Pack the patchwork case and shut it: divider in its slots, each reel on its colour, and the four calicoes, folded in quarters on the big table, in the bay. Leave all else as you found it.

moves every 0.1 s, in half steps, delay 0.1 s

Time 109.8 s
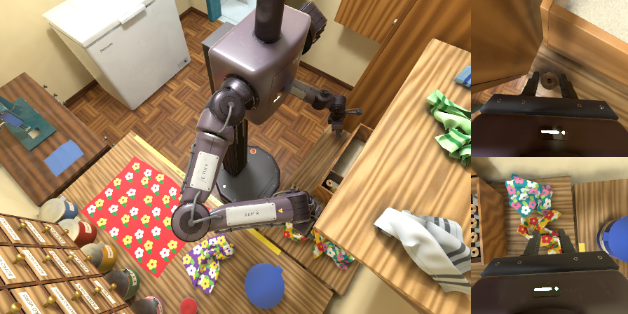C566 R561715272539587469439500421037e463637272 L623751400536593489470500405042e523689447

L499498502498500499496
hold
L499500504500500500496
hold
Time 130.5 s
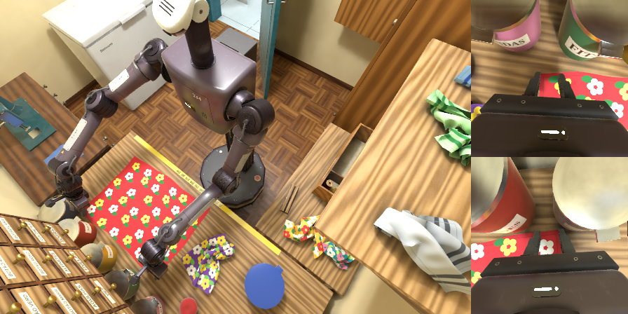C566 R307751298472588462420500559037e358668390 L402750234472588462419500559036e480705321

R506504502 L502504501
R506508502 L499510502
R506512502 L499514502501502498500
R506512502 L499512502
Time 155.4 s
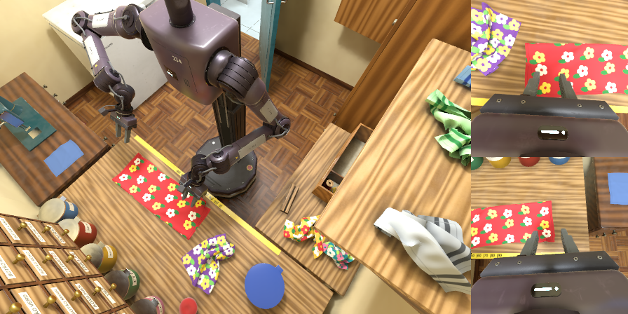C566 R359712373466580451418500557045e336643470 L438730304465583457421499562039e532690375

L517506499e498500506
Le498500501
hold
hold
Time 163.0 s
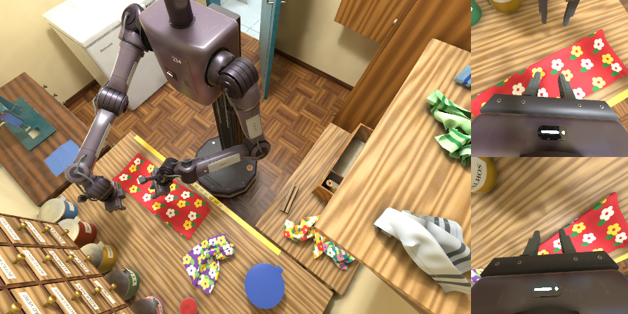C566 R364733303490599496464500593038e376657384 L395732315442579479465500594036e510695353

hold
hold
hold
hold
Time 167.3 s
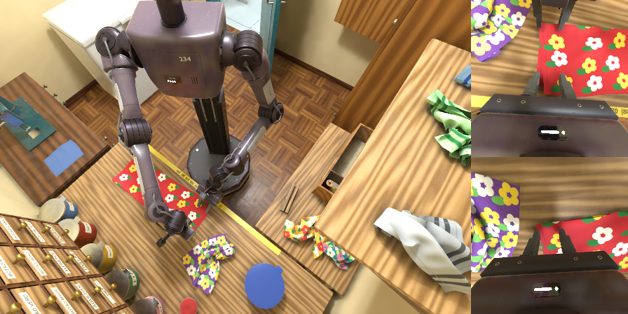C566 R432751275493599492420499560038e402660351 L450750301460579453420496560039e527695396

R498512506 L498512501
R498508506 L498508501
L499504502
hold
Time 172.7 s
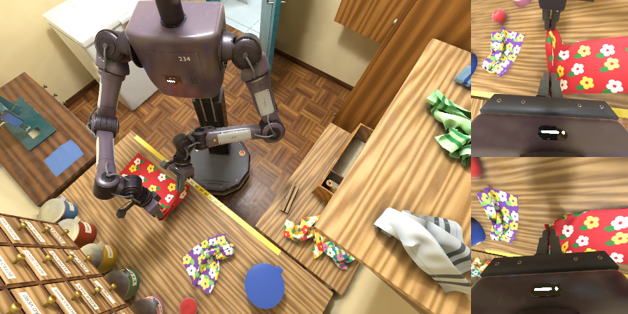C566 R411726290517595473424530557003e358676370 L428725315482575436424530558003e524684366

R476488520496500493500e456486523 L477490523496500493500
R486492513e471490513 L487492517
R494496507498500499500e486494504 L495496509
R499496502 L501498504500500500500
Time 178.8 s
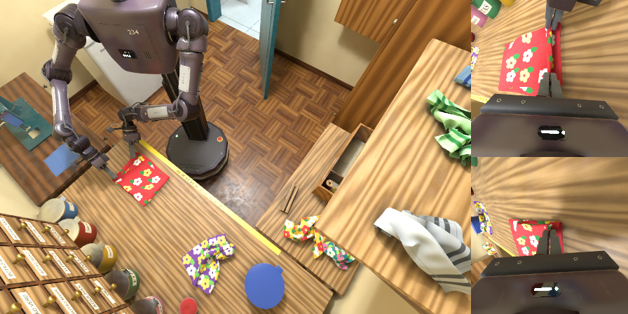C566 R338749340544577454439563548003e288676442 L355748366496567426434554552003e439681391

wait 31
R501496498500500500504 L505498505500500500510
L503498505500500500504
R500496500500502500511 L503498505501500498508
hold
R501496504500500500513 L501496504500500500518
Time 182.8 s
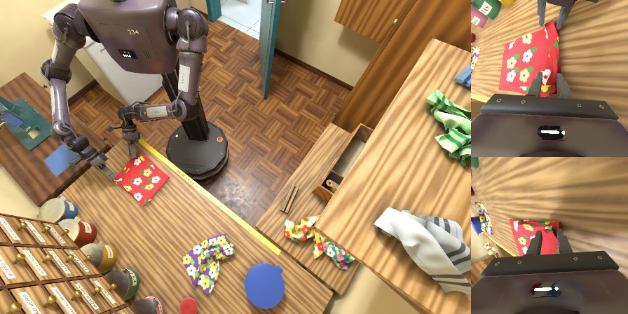C566 R337749340544577454439563548030e287676443 L355748367497567425434555552028e438681391

R483490516 L491494510
R480490519 L488492513
R480490519 L485492515
R483486516500496506500 L483492516
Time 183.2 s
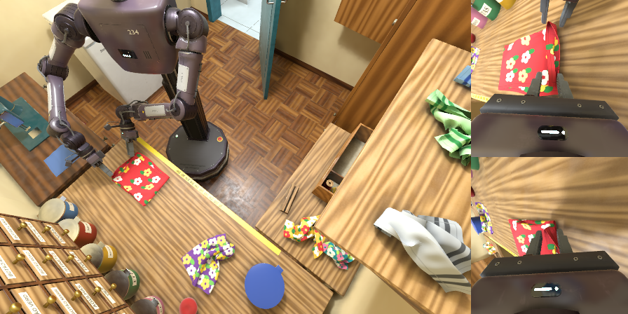C566 R332747344544577454439563548030e284673446 L352747369497567426434555552030e435681392

R486480513499488516500 L483490516
R487476511499482525503 L490486512503498503500
R489474509501480527500 L498482506510496509500
R490472507501482527504 L508478500515496515503
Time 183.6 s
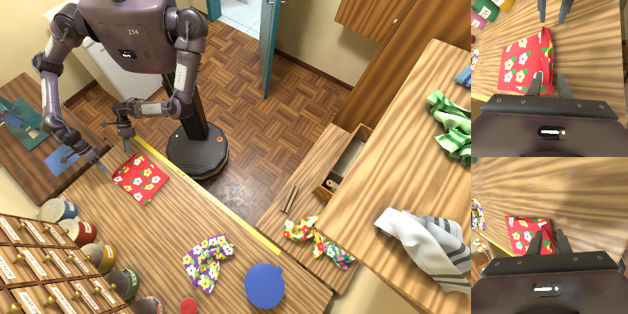C566 R328743347538582457429556543030e281669446 L349745372497567426434554552030e433681393

R490472507499482527500 L514472496518494518500
R490470507498480529506 L514468494520494518505
R490470507501480527500 L514466494518494518500
R489472509501482527500 L514466494518494518507
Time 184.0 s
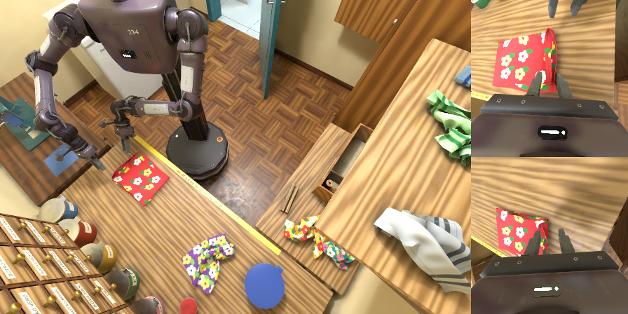C566 R326737348526588461413539531036e278665443 L351739371491576436426537555030e442684394

R487470509501482527500 L514466494518494518500
R488470507501480527503 L516468494518494518500
R490470507501480527500 L514468494520494518500
R492474508499484525500 L514470494518492518503
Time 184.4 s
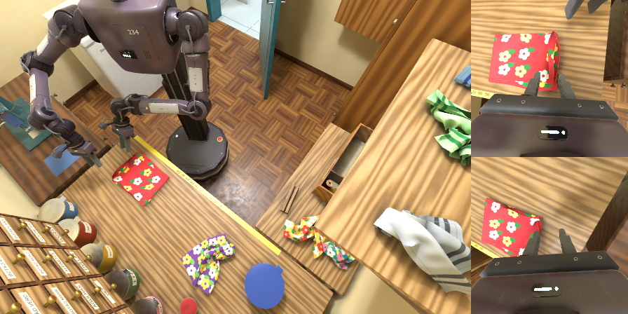C566 R322731349513593465403520517039e278662439 L353732369483583447419519556037e452690400

R492476506500486523500 L512472495515494515500
R493480504501488517500 L509478496509496511500
R495486503501492513500 L506484500506498508500
R499492504500494508500 L506490500505498504500
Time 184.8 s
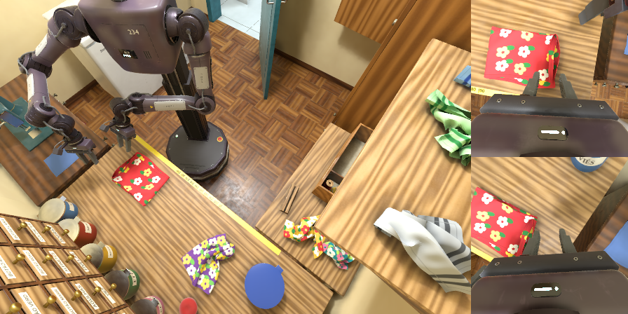C566 R320726350501594466400503506039e278661435 L356726368475586456416503554040e455695411

hold
L501498502
hold
hold
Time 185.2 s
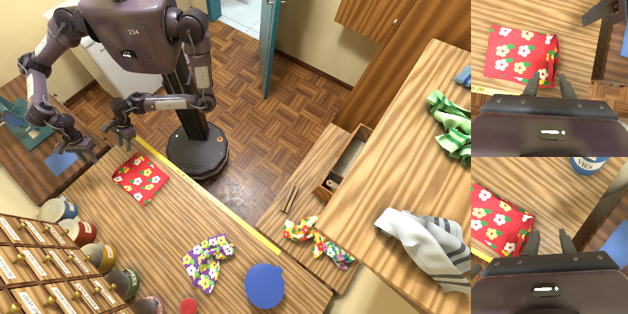C566 R320725350499594465400500503039e278661435 L356725368474587458415500553040e455696414

hold
R502498501
R504498499 L506498502
R506500500
hold
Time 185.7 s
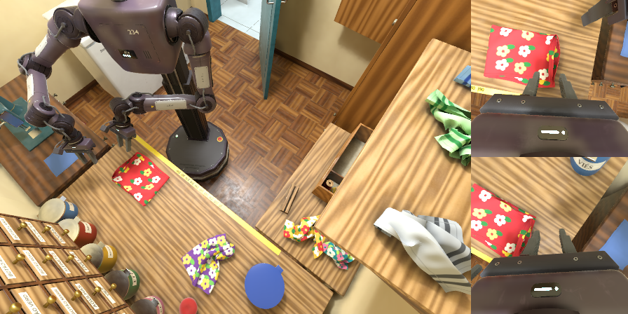C566 R320725350499594466400500503039e278661434 L357725367474587458415501553040e455696414

R504498501
hold
hold
R508498500499496502500 L509500496498504499500
R516500496499488504500 L517502490499508498500
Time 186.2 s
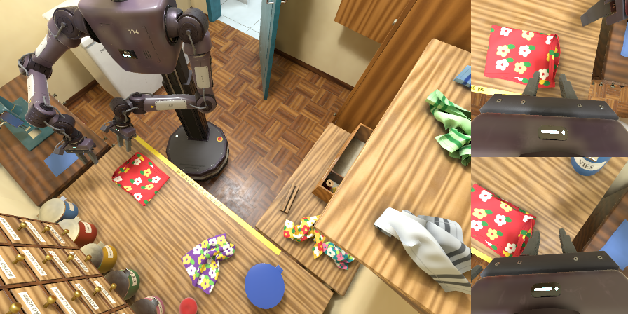C566 R320725350499594466400500503039e278661434 L357725368474587458415501553040e455696414

R523502492499482504500 L524502482499514496500
R529502487498476506500 L529502477498518493500
R533502485498470508500 L535502471496520493500
R537502486498468508500 L540504468496522491500
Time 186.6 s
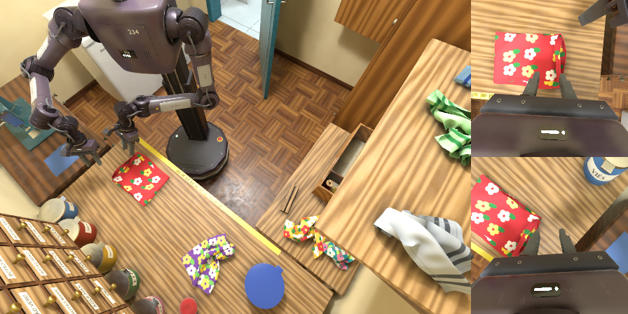C566 R325726348500594465401497490039e280663432 L361725363473587459421504561040e457698419

R539502486496466507500 L540504468496524491500
R538502484495466509500 L540504468496526491500
R537504486497466510500 L542504468494524490500
R538502484497468510503 L543504466494524490500
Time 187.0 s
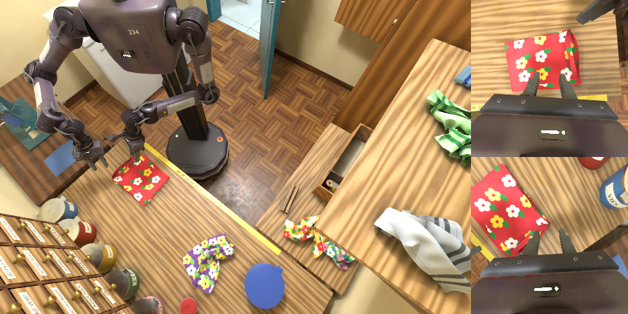C566 R334727344504593463408489462039e283665427 L371727355472588463436512576040e457700428

R540504484498468508500 L541504466496524491500
R538502484498466508500 L541504466496524491500
R537504486498466508500e514500473 L541504466496524491500
R538502484495468509500 L542504468497524489500
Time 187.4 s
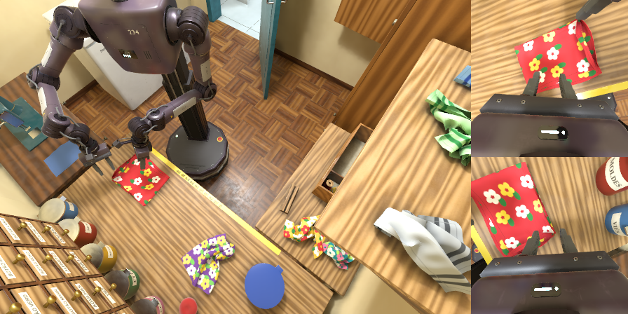C566 R342728339508593463422483440042e287667422 L380728347472589465453519586040e453700434

R539502486495466509500 L542504468497524489500
R539502486498466508500 L543504466494522490500
R537504486498468508500 L543504466494522490500
R539504486498468508500 L541504466496524491503
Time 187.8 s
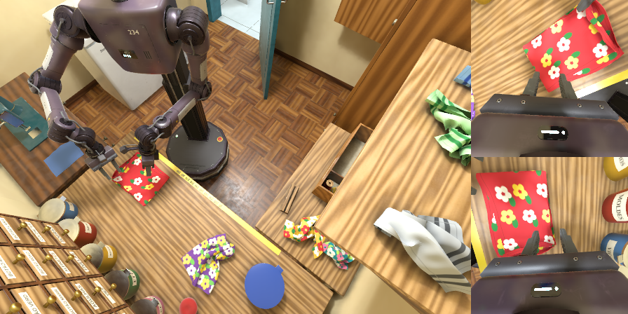C566 R350729336512592464441477423042e290668416 L389729339473591468471524593040e447700434

R539502486497466510500 L540504468496524491500
R538502484497466510500 L540502468496524491500
R538504484498468508500 L542504468496524491500
R537504486496468507500 L540504468496524491500
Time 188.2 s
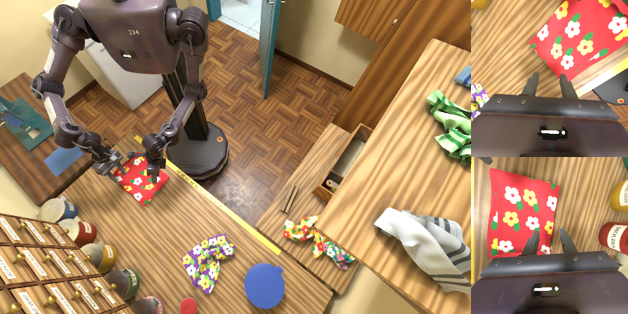C566 R358730332514593466465472411042e295668410 L397730331474592471491528596043e442699431

R532502488496470507500 L537504471496520491500
R527502491498476506500 L532500476496516493500
R520500495499484504500 L523500484497512495500
R513500497499488504500 L515500490499508496500
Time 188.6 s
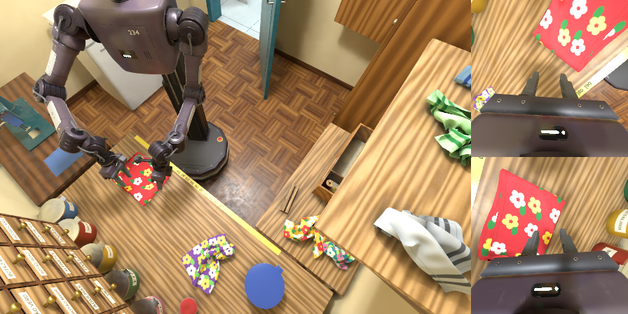C566 R365732329517593467485470406042e299667405 L405732325475593472507530595043e440698425

R506498500
hold
R501498502 L501500502
hold
hold
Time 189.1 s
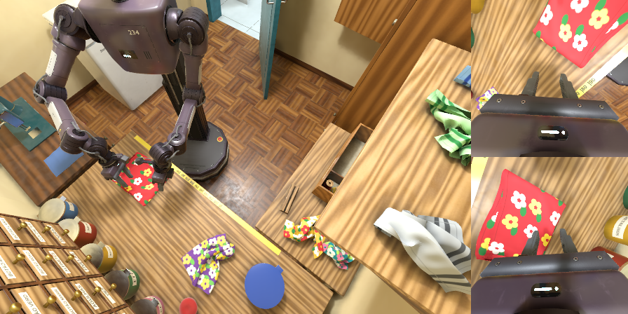C566 R366731328517593468489469406042e301667404 L406732324476593473510530595043e440698423

Le504496485
Le508496477
Le509496476
Le511496476
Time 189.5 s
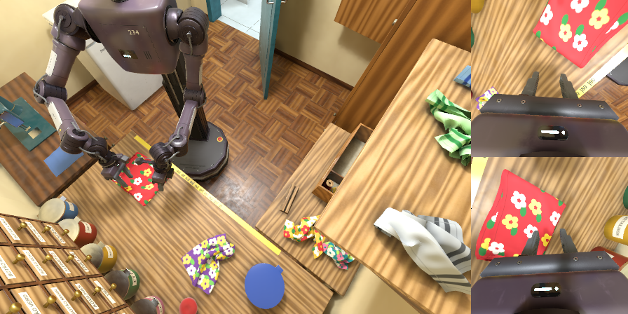C566 R366732328517593468489469406042e301667404 L406732324476593473510530595043e441697421

Le510494478
hold
hold
hold
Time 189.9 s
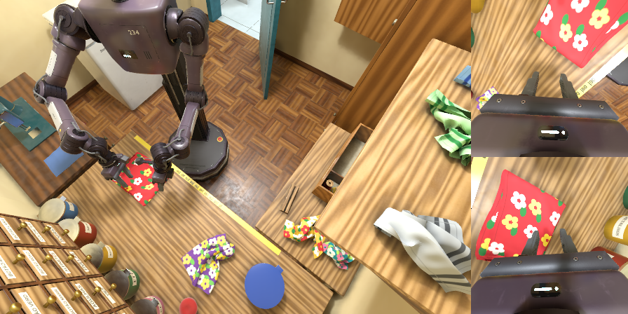C566 R366732328517593468489469406042e301667404 L406732324476593473510530595043e443697418

B501503495
B502510484
B505519470
B508527456
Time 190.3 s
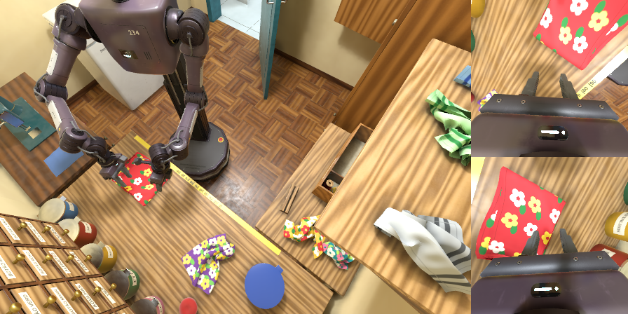C566 R363732329516593467486469406042e301667405 L404732323475593473513530594043e444697417

B510534445
B511539437
B513542432
B514543429
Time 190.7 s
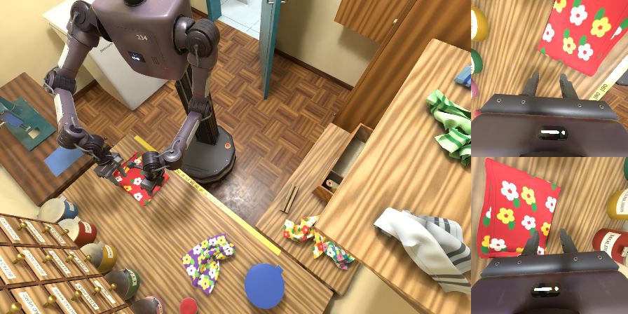C566 R356732330510593465470469410042e307667416 L395732317471593478529530591043e449697404

B513542430
B513540433
B512537439
B509531449
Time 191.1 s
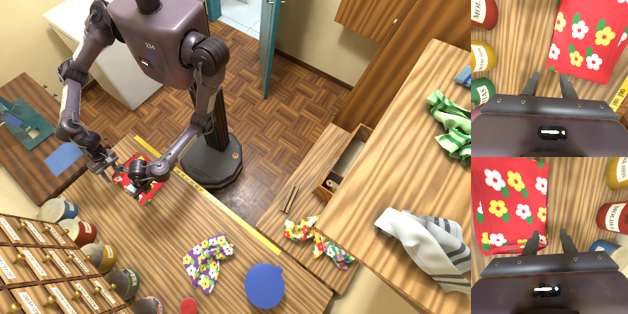C566 R347731334502593463451469418042e317667428 L382732313467593485548530582043e454697386

B506524460
B504516473
B502508487
hold
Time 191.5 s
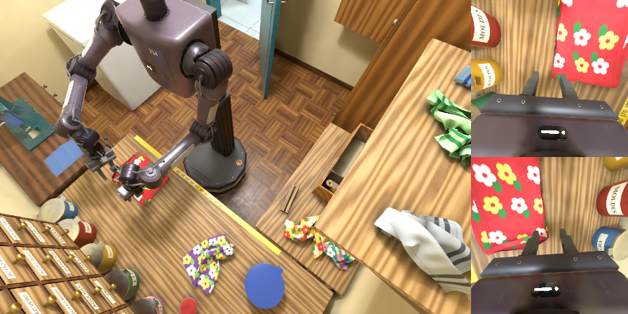C566 R343731336498593464443469424042e324667435 L375732312465593489557530577043e454697375

hold
hold
hold
hold
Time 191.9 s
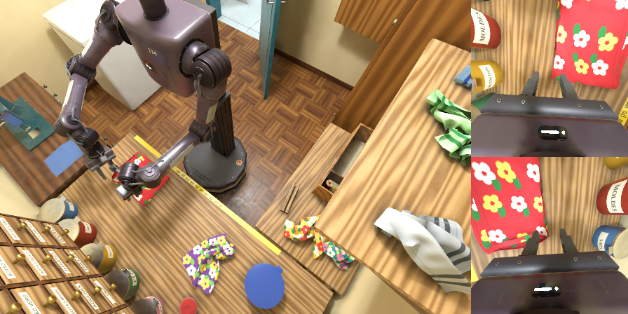C566 R342732337498593463443469424042e324667435 L374732313465593489557530577043e454697375

hold
hold
Le501496484
Le501496475
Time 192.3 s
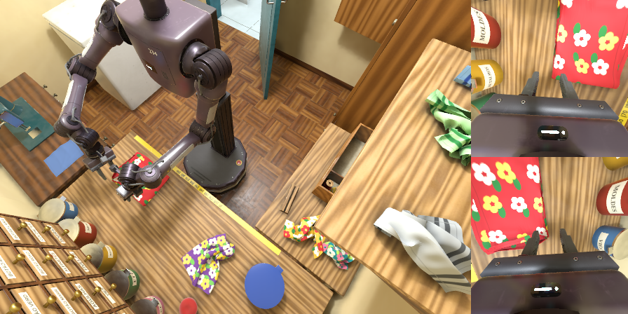C566 R342732337498593463443469424042e324667435 L375732312465593489557530577043e454697375

R502504501502500499500 L502504501503500497500
R502512499507500496500 L502512501508500494500
R503522497515500492500 L500520500513500489500
R504530495520498487500 L500530500517498484500
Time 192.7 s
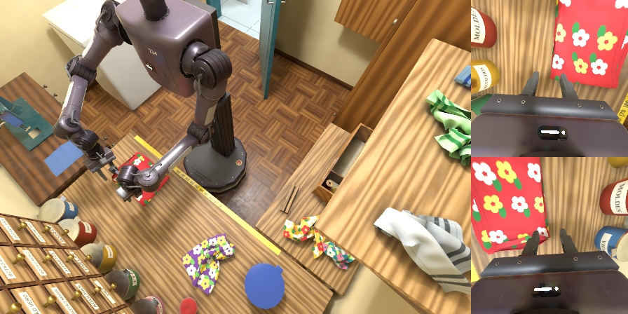C566 R342734336500594467442474423042e325667433 L375734312469595492558525578043e452696372

R502536492525498484500 L500536500520498481500e459474461
R504542493528500483500 L502540501522500479500e459468453
R506540493525500484500 L502538501522500481500e469470456
R505536497520498489500 L501536502517500484500
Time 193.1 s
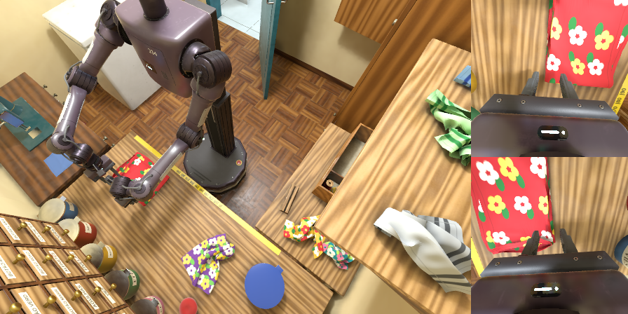C566 R343743334513598486441496420042e331666419 L374743312483598508559504580043e443691366

R504530501512500493500 L503530503509500490500
R503526503 L504526501
R501522502 L503522503
R501520502 L503520503
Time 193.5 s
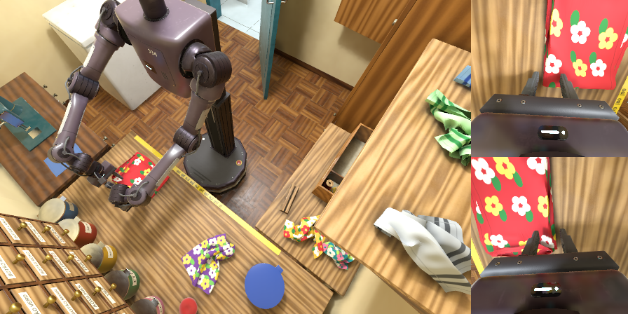C566 R343749334518598494441506420042e337664410 L374749312489598515559495580043e442688360

R501516502 L501516502
R501510502 L500510500
R501504502
hold
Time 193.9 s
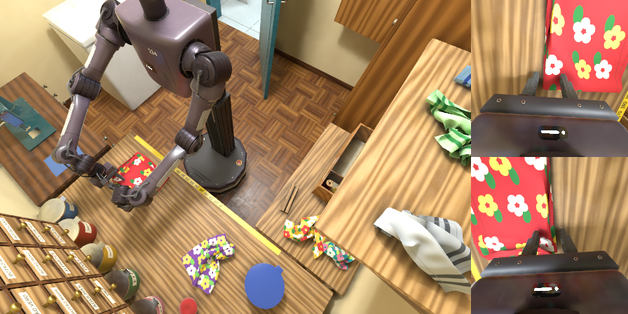C566 R343753334517598494441505420042e338665409 L374753312489598514559495580043e444688358

hold
hold
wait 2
R501496504 L501498504
hold
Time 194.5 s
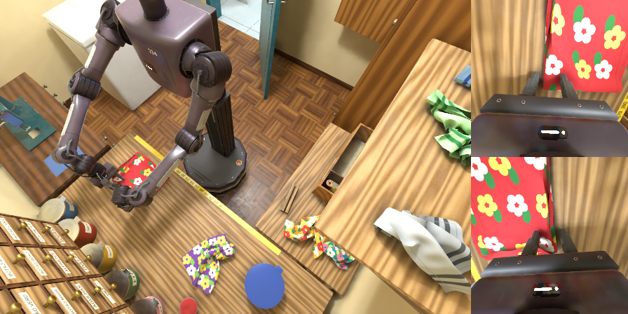C566 R343753334517598494441505420042e338665409 L374753312489598514559495580043e444688358

hold
hold
R501500502
R501502502 L501500502
R501502502 L501504502
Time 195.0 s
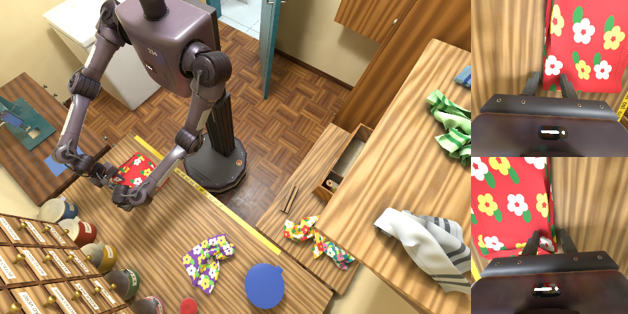C566 R343753334517598494441505420042e338665410 L374753312489598514559495580043e444688359

R503502503 L502504501
R503504503 L502504501
R503504503 L501504502
L501502502
